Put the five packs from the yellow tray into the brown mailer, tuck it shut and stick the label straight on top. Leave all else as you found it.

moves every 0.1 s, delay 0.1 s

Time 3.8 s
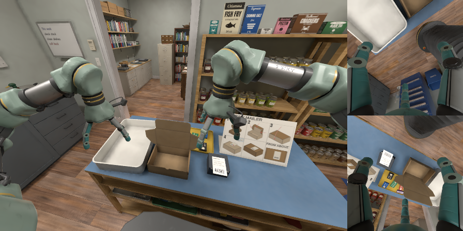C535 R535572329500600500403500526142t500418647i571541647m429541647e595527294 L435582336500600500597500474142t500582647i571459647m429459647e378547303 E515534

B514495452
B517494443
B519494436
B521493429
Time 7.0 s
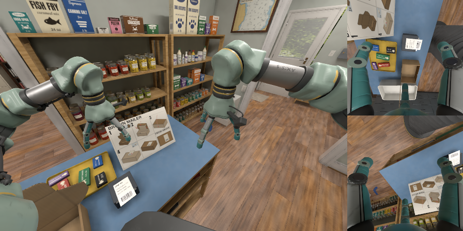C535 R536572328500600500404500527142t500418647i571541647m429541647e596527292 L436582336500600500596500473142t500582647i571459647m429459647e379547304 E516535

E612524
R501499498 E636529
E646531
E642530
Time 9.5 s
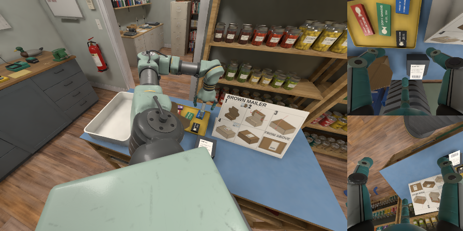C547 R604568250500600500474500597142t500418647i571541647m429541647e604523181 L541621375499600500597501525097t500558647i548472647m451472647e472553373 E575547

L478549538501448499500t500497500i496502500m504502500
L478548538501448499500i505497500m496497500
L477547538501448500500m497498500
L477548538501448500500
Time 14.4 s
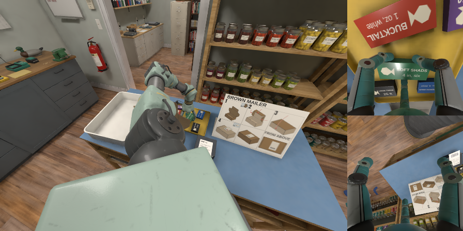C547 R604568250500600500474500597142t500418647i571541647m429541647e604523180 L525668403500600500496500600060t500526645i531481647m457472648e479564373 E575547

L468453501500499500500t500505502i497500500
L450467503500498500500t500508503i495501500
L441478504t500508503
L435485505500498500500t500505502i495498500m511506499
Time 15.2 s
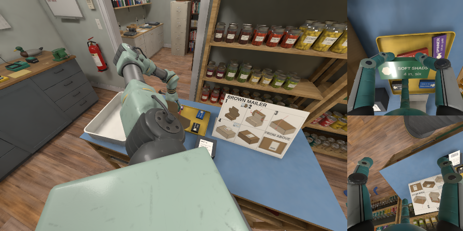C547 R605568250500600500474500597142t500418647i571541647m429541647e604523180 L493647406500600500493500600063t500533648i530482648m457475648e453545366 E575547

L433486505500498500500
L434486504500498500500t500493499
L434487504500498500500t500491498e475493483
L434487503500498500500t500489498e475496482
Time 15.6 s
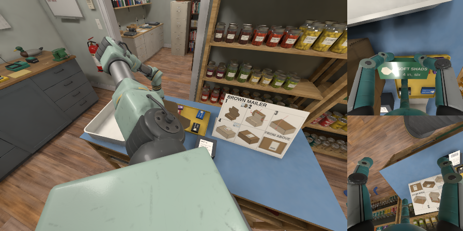C547 R605568250500600500474500597142t500418647i571541647m429541647e604523181 L470643408501600500490500600062t500531647i530481648m457473648e443538360 E575547

L434487501500498501500t500488497i496500499m510508499e475500482
L433487499500498501500e477500482
L434489495500498501500
L434490491500498500500
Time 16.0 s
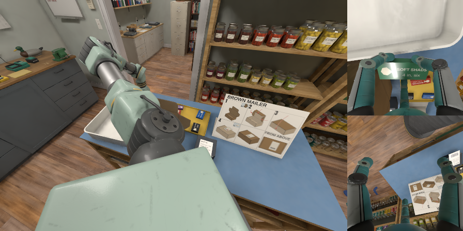C547 R605568250500600500474500597142t500418647i571541647m429541647e605523181 L446639409500600500488500599058t500524646i529482647m456471648e433538354 E575547

L436492485500497500500
L439495475
L445499465500498500500
L458503453501498500500
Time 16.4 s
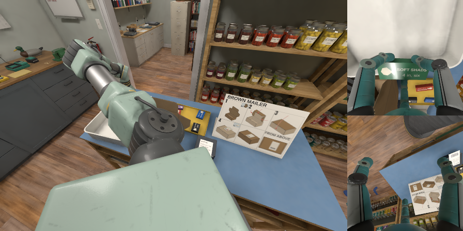C547 R605568250500600500474500597142t500418647i571541647m429541647e605523181 L424636405500600500485500599058t500524646i529482647m456471648e425538346 E575547

L472507444e472490463
L489511438e476486463
L504512437500499500500e482484467
L521511441499499500500e491482478
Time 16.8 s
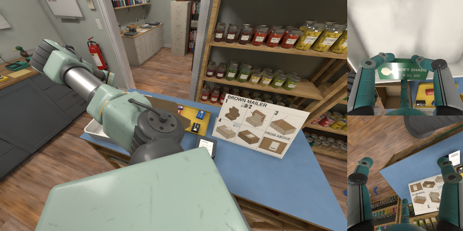C547 R605568250500600500474500597142t500418647i571541647m429541647e605523181 L412639387500600501483499599058t500524646i529482647m456471648e415534333 E575547

L535509447
L548507458499499500500
L556505466
L561503474e523485526
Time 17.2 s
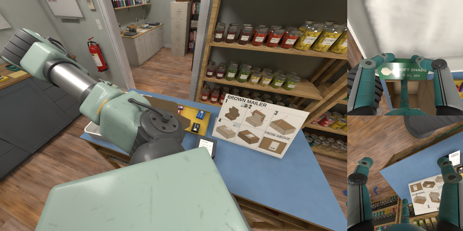C547 R605568250500600500474500597142t500418647i571541647m429541647e605523181 L422643368500600500482500598058t500524646i529482647m456471648e414526328 E575547

L563501478e521492525
L564501482e514504521
L562505483e510515521
L550519487e508532523
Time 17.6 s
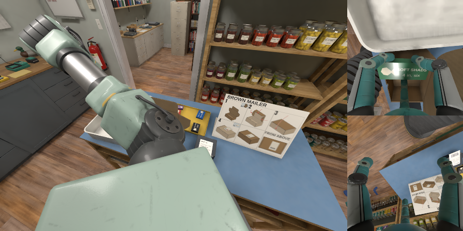C547 R605568250500600500474500597142t500418647i571541647m429541647e605523181 L444644360499600500482500598058t500524646i529482647m456471648e421523337 E575547

L536536492500499499500e508544526
L519550497e509553525
L508553500e511552522
L502545500e509540516
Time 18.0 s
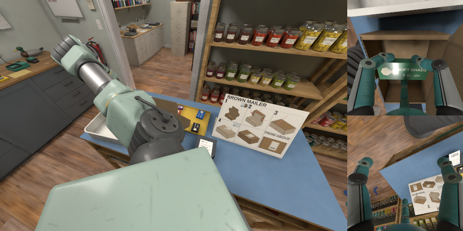C547 R605568250500600500474500597142t500418647i571541647m429541647e605523181 L459655357500600500481501598058t500524646i529482647m456471648e424537345 E575547

L500533500e508531511
L499517499e505516506
Le503508503
hold
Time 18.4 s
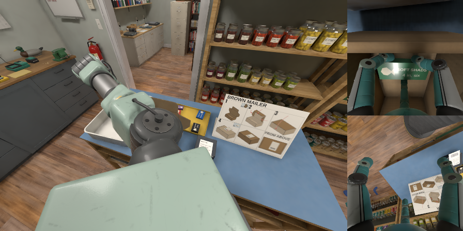C547 R605568250500600500474500597142t500418647i571541647m429541647e605523181 L460670357500600499481501598058t500524646i529482647m456471648e426549349 E575547

hold
hold
L499500499t500504501i498500500m509507500
Lt500501500i499500500m503502500
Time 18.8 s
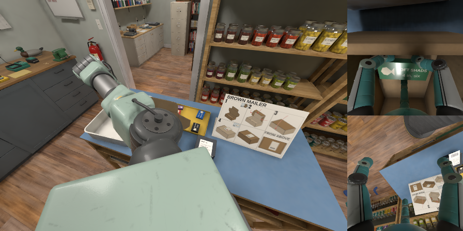C547 R605568250500600500474500597142t500418647i571541647m429541647e605523181 L460670357500600499481501598058t500524646i529482647m456471648e426549350 E575547

Li501500500m499500500
L499495499t500500499i502498500m498499500
L499475499501500500500t500502500i503497500m497498500
L499452497t500504500i504497500m497498500
L496436497t500521500i511494499m488494499
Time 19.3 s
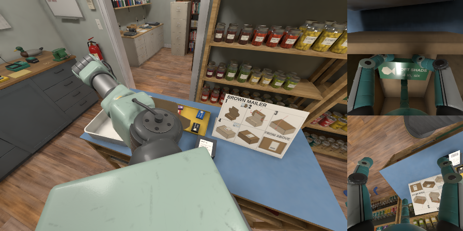C547 R605568250500600500474500597142t500418647i571541647m429541647e605523181 L460668357500600500481500598062t500526646i531481647m453470648e426547349 E575547

L492432497t500529500i517491499m482491499
L479437502500499500500t500525500i516492499m485494499
L467444508500498500500m493498499
L455451514500497500500i505498500m501502499
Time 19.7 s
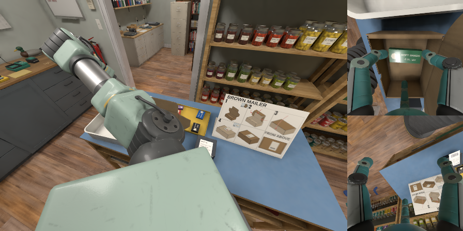C547 R605568250500600500474500597142t500418647i571541647m429541647e605523181 L457645357500600500481500598102t500553647i545473647m438462647e422527341 E575547

L450456517500497500500m504503500e501457471
L450458521500497500500m505503500e498468472
L454458526500497500500m505503500
L462458534m506504500
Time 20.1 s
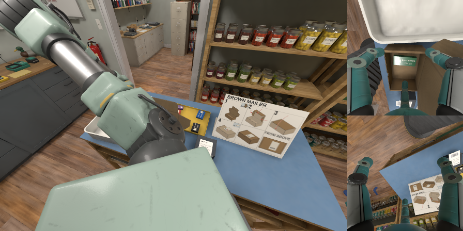C547 R605568250500600500474500597142t500418647i571541647m429541647e605523181 L441629363500600500477500597107t500557647i550471647m440465647e422510330 E575547

L471460543500498499500m506504500
L483465551500498499500m506504500
L495471557m506503500
L511483558500498500500m504502500
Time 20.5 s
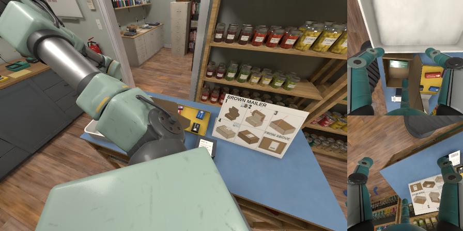C547 R605568250500600500474500597142t500418647i571541647m429541647e605523182 L429615378500600500474500597101t500557647i550471647m447469647e421509326 E575547

L525495555
L539509544e525519542
L548520534501498500500e526521540
L552528523e526522537
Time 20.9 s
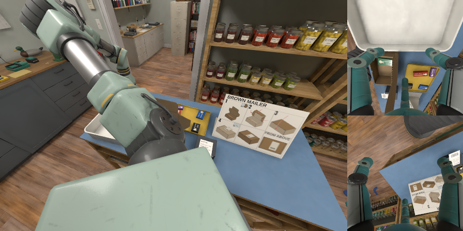C547 R605568250500600500474500597142t500418647i571541647m429541647e605523181 L437612397500600499472501596099t500557647i550471647m450471647e429513339 E575547

L554532517501498500500e528522536
L554535511e529523534
L554537509501499500500e530525532
L554538506501499500500e530528530
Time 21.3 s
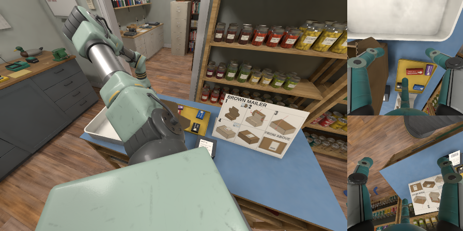C547 R605568250500600500474500597142t500418647i571541647m429541647e605523181 L456624405500600500470500595099t500557647i550471647m450471647e438521352 E575547

L554538505500498500500
L554538504
L554538503
L553538502501499500500
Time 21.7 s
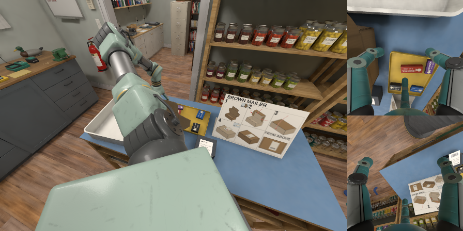C547 R605568250500600500474500597142t500418647i571541647m429541647e604523181 L475638408500600499468500595099t500557647i550471647m450471647e449531362 E575547

L553538502
L553539503501498500500
L551537503
L535525501
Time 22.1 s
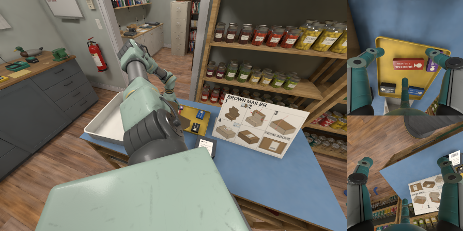C547 R605568250500600500474500597142t500418647i571541647m429541647e604523181 L495652409500600500467500594099t500557647i550471647m450471647e461545370 E575547

hold
L502500499
hold
hold
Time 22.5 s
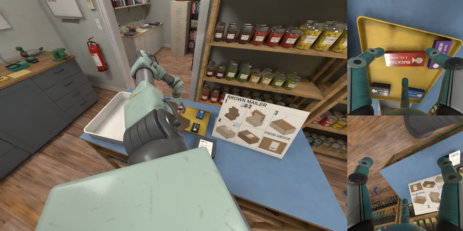C547 R604568250500600500474500597142t500418647i571541647m429541647e604523180 L504659409499600500466500594099t500557647i550471647m450471647e466553371 E575547

L500511500500500499500t500497500i496502500m503502500
L500523502t500491500i496503500m504503500
L500529502i496503500m504503500
L500523501t500498500i496503500m504503500
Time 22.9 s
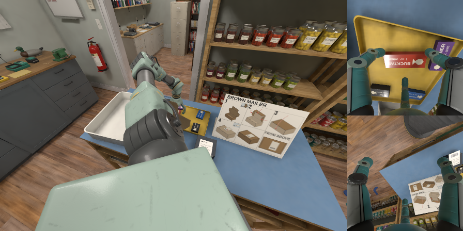C547 R605568250500600500474500597142t500418647i571541647m429541647e604523181 L504663410500600500466500594093t500554647i548472647m452472647e468555372 E575547

L499513499t500499500i495502500m504502500
L499505498t500499500i497501500
Lt500492499i491505499m509505499
Lt500498500i497502500m503502500
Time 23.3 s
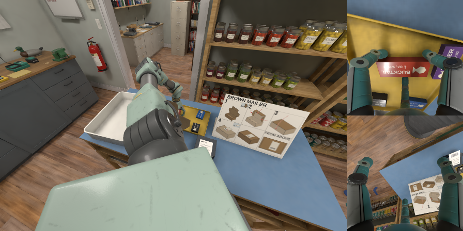C547 R604568250500600500474500597142t500418647i571541647m429541647e604523180 L504669410500600500466500594084t500550647i543475647m457475647e471560372 E575547

Li500501500m501500500
Li503498500m497498500
Lt500502500
Lt500491501i495503501m505503501
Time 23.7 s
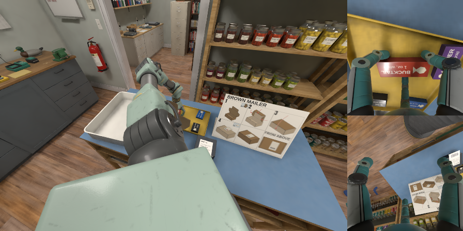C547 R605568250500600500474500597142t500418647i571541647m429541647e604523181 L504669410500600500466500594078t500547647i541477646m460477646e471560372 E575547

Lt500492502i496502502m504503502
Lt500492502i496503502m504503502
Lt500491500i495503501m505503501
Lt500489499i495503501m507504500
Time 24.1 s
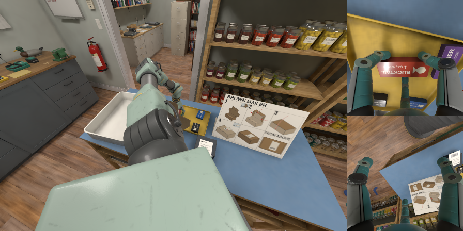C547 R605568250500600500474500597142t500418647i571541647m429541647e604523180 L504669410500600500466500594069t500540648i538478648m462479648e471560372 E575547

Lt500489499i494504501m507504500
Lt500490499i494504500m507504499
Lt500490499i493504500m508505499
Lt500489499i495502500
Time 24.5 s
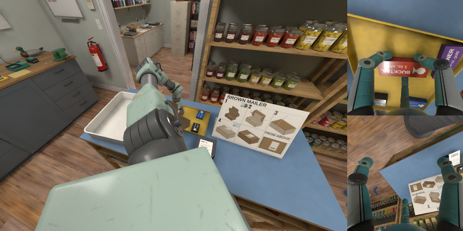C547 R605568250500600500474500597142t500418647i571541647m429541647e604523181 L504669411500600500466500594057t500530648i534481649m465479649e471560372 E575547

Lt500488497i497500500m507507499
Lt500486496i499499500m507508499
Lt500484494m506510499
hold
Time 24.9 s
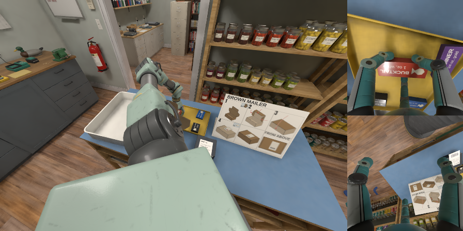C547 R605568250500600500474500597142t500418647i571541647m429541647e604523181 L504669411500600500466500594052t500524648i532482649m465477649e471560372 E575547

Lt500499500
L499488498t500503500i497501500
L499467498t500504501i496502500
L498446497t500502499i495501500m510508498
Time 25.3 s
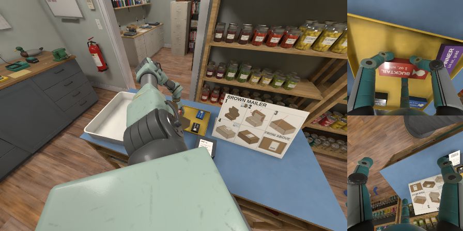C547 R605568250500600500474500597142t500418647i571541647m429541647e604523181 L504669410501600500466500594052t500522647i532482649m462478650e471560372 E575547

L496435492t500498499m510505499
L495433486500501500500t500494498i496500500m509505499e471461490
L494433481500502500500
L493434479500502500500
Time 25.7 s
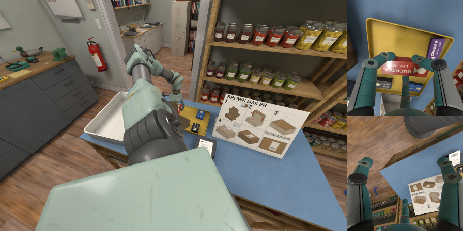C547 R605568250500600500474500597142t500418647i571541647m429541647e604523180 L503648408500600500467500594051t500525647i529484649m463480650e462545370 E575547

L492435478500503500500
L492436477
L492436476499503500500
L492436476
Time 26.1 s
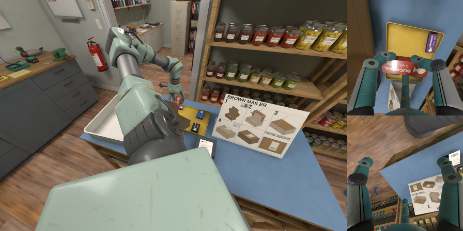C547 R605568250500600500474500597142t500418647i571541647m429541647e604523181 L501625401500600501469499595050t500523647i529485649m462479650e451531363 E575547

L491436475499503500500
L489438473e480468474
L486439470499503500500
L483442467499503500500
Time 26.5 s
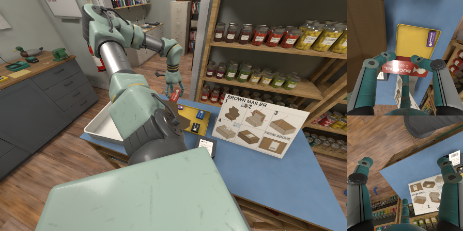C547 R605568250500600500474500597142t500418647i571541647m429541647e604523181 L498603393500600501472499596050t500523647i529485649m462479650e444517354 E575547

L479445464500503500500
L474452459500503500500
L469459455500503500500e471479454
L465470451499504500500e463497455
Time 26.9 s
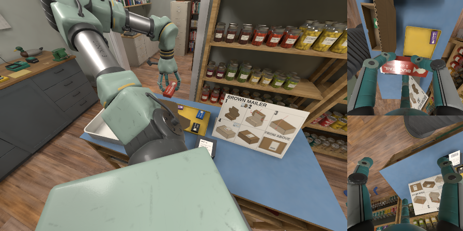C547 R605568250500600500474500597142t500418647i571541647m429541647e604523181 L491584381500600501476499597050t500523647i529485649m462479650e435506340 E575547

L461482449499504500500e455517458
L461500450499503500500e453536465
L465519453499503500500e456549473
L475538460498502500500e465558486
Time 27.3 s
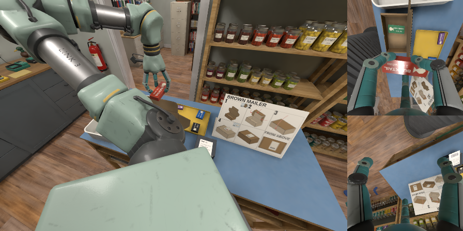C547 R605568250500600500474500597142t500418647i571541647m429541647e604523181 L478576364500600501480499598050t500523647i529485649m462479650e419509324 E575547

L486552470496502500500e475559499
L496561481495501500500e488552511
L503564488494501499500
L508565493495500499500
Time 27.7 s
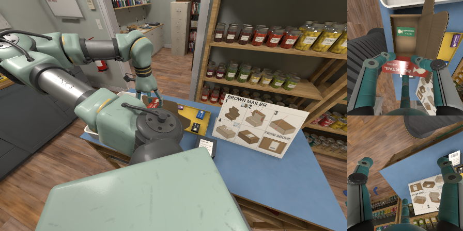C547 R605568251500600500474500597142t500418647i571541647m429541647e605523182 L472593352501600497482503598050t500523647i529485649m462479650e409529321 E575547

L509564495496499499500
L510564496499499500500
L510564497502500501500
L511564497504500501500
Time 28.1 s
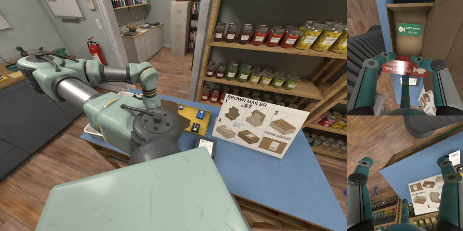C547 R605568250500600500474500597142t500418647i571541647m429541647e605523181 L475617350502600492482509598050t500523647i529485649m462479650e410542328 E575547

L511564497506500501500
L509563498506499501500
L506561499505500501500e515541517
L503560500e513544511
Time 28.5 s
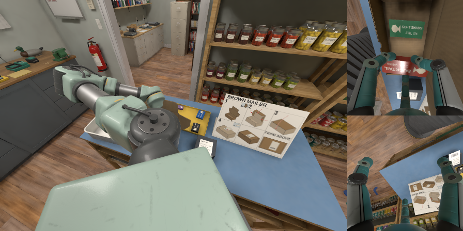C547 R605568250500600500474500597142t500418647i571541647m429541647e605523181 L479641350501600497482503598050t500523647i529485649m462479650e416553337 E575547

L502559500502500500500e511544506
L500551500
L499538502e503538492
L499525500e494553470
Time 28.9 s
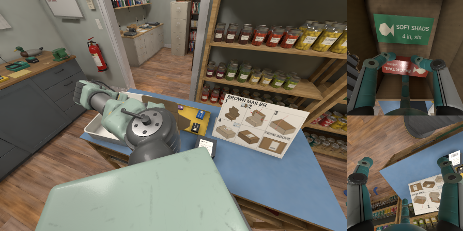C547 R605568250500600500474500597142t500418647i571541647m429541647e605523181 L480662350500600500482500598050t500523647i529485649m462479650e420568340 E575547

L499513498e492546468
Le496527480
Lt500497500i497500500
Lt500495500i496501500m509506499
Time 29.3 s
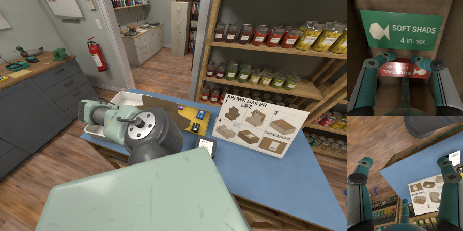C547 R605568250500600500474500597142t500418647i571541647m429541647e605523181 L480669351501600500482500598049t500523647i528485649m462480650e418582332 E575547

Lt500494500i495502500
L499500499t500496499i497501499m506504499
L499501499t500500499i499500500m502501500
Lt500502499i502499500m499500500e503496507
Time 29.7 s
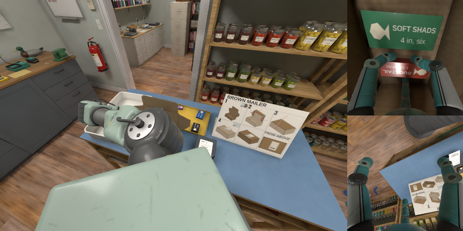C547 R605568251500600500474500597142t500418647i571541647m429541647e605523182 L480669351500600500481500598048t500522648i528486650m461480650e418583332 E575547

Lt500503499i503498500m498499500
L499493499t500504500i505497500m497498500e502486511
L499472498t500507500i507495500m496497500e499469514
L499449497t500517499i510493498m493495497e496453515
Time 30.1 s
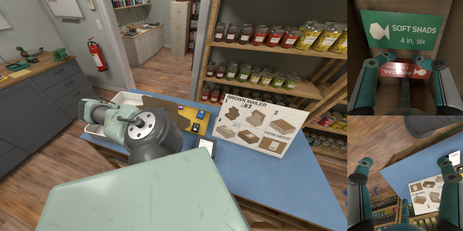C547 R605568251500600500474500597142t500418647i571541647m429541647e605523182 L480669351500600500481500598053t500525647i529485649m460479650e418581333 E575547

L499435496t500522499i513491497m490493497e494451509
L498432496499499500500i509493498m494496498e491458500
L498432497497497500500t500509500i505496499m500499499
L498431499495495500500m505502499
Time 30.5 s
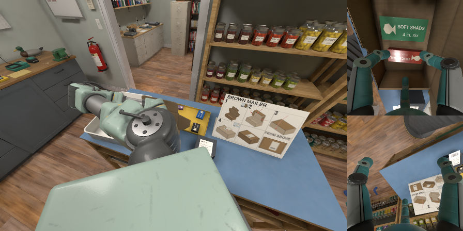C547 R605568250500600500474500597142t500418647i571541647m429541647e605523181 L480650350500600500481500598083t500546646i541477647m451473647e415565336 E575547

L499432501494494500500m506503500
Re500500501 L499432502494493500500e496472496
Re500500500 L499432502496492500500e497475496
L500431501498492500500e499475497
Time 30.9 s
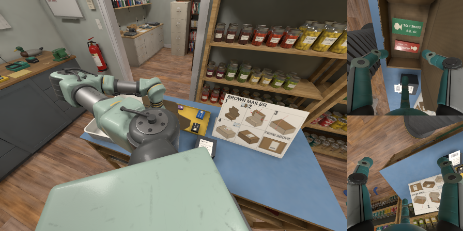C547 R605568250500600500474500597142t500418647i571541647m429541647e605523181 L480626351500600494474506596083t500549647i542476647m457475647e413553334 E575547

L504432501501492500500e503474502
L510434502503493501500e508475510
L521438505504493501500e518477523
L533447508504494501500e530479536
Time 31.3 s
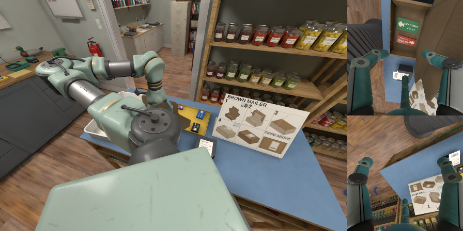C547 R605568250500600500474500597142t500418647i571541647m429541647e605522181 L481602352501600495465505594082t500549647i542476647m457476647e413544334 E575547

L547464511503496501500e545488550
L556483512502498500500
L560501515
L558514517
